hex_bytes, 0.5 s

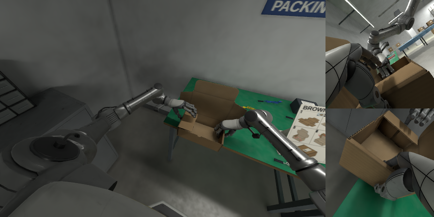R 378 645 400, 4 100 -2, -90 5 42, 4, tips 19 54 131, 31 74 134, 6 73 131, -12 79 134. L 156 564 490, 62 72 -31, -65 69 31, 93, tips 9 8 133, 25 -101 136, 7 -101 135, -11 -102 132. Base. Head 27 45. Camera 1471, 0 71 71, 100 0 0

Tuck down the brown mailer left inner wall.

800800800800800800FFF8008008008008008008008008008008008007F08577FC8008008004E28008008008008EC7FF7FF8EB8018018E4800800800800800800
